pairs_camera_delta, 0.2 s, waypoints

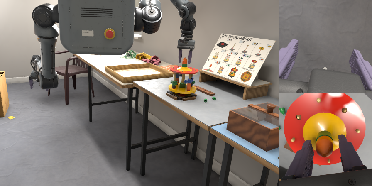R 268 -190 1458, -4 95 32, -96 -12 26, 45. L -695 -38 1718, -16 85 50, 99 12 13, 94. Base. Camera 1300, 4 -95 -32

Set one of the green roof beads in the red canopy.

R: position x=+1 y=-14 z=-5 rotation rx=+0.0 ry=-0.2 rz=+0.0 | L: position x=-1 y=+1 z=+1 | base forward=+0 left=+0 turn_left=+0.0
